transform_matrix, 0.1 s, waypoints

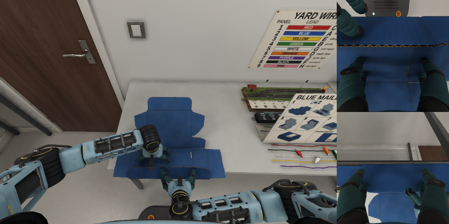R 281 -38 842, 68 0 -74, 0 100 0, 112, tips 19 -66 131, 19 66 131, -19 67 131, -19 -66 131. L 372 70 815, 4 0 -100, 0 100 0, 112, tips 19 67 131, 19 -66 131, -19 -66 131, -19 66 131. Base. Head 1 53. Camera 124 0 1505, 60 1 -80, 2 -100 0
right matrix: -0.735 0.000 0.678 0.281 -0.003 1.000 -0.003 -0.038 -0.678 -0.004 -0.735 0.842; gripper: 0.112; thumb: 0.019 -0.066 0.131; index: 0.019 0.066 0.131; middle: -0.019 0.067 0.131; ring: -0.019 -0.066 0.131
left matrix: -0.999 0.001 0.036 0.372 0.001 1.000 -0.003 0.070 -0.036 -0.003 -0.999 0.815; gripper: 0.112; thumb: 0.019 0.067 0.131; index: 0.019 -0.066 0.131; middle: -0.019 -0.066 0.131; ring: -0.019 0.066 0.131
base: 0.000 0.000 0.000
head: 0.015 0.930

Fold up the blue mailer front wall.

right matrix: -0.784 0.007 0.620 0.297 0.004 1.000 -0.005 -0.038 -0.621 -0.001 -0.784 0.834; index: 0.019 0.065 0.131; middle: -0.019 0.066 0.131
left matrix: -0.999 0.000 0.035 0.372 -0.001 1.000 -0.007 0.071 -0.035 -0.007 -0.999 0.809; thumb: 0.018 0.065 0.132; index: 0.019 -0.066 0.132; middle: -0.019 -0.067 0.130; ring: -0.019 0.067 0.131
head: 0.006 0.928
